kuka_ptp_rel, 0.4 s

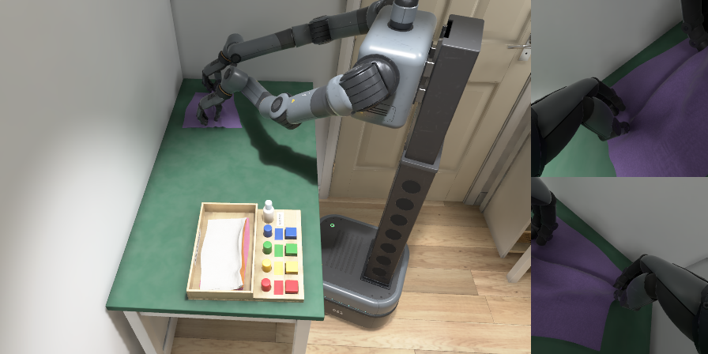R joints 58 26 -60 44 64 -38 5, 762 -165 38, -1 0 -100, 92 38 -1, 0, tips 17 46 121, 25 58 124, 6 57 124, -13 53 121. L joints 51 -1 -53 42 3 -69 85, 687 -1 18, 1 1 -100, -89 -45 -1, 23, tips 17 -27 124, 25 -66 125, 6 -66 125, -14 -67 121. Torso joints 710. Base. Camera -38 1127 1051, 27 -64 -72, -92 -40 0

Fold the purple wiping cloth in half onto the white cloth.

R: PTP_REL {A1 0.40, A2 -0.70, A3 0.03, A4 -1.43, A5 0.75, A6 0.13, A7 -0.99}
L: PTP_REL {A1 0.31, A2 -0.80, A3 -0.45, A4 -2.49, A5 0.15, A6 1.65, A7 0.45}
